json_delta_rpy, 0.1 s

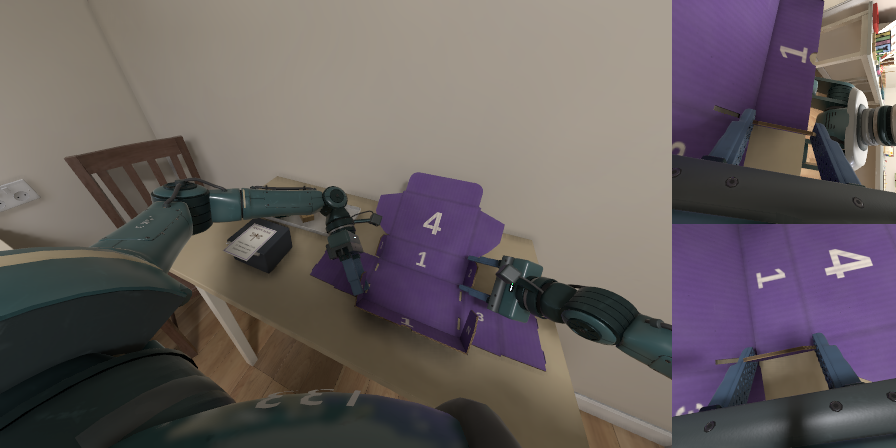R 542 -77 47, 54 64 -55, 70 3 71, 60. L 387 134 48, -54 -64 -55, -70 -2 71, 60. Base. Camera 104 41 468, 68 37 -64, 48 -88 0

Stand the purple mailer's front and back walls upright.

{"right": {"position": {"x": 1.2, "y": 0.6, "z": 0.2}, "rotation": {"roll": 0.0, "pitch": 1.7, "yaw": 0.0}, "grip": 0.49}, "left": {"grip": 0.49}}
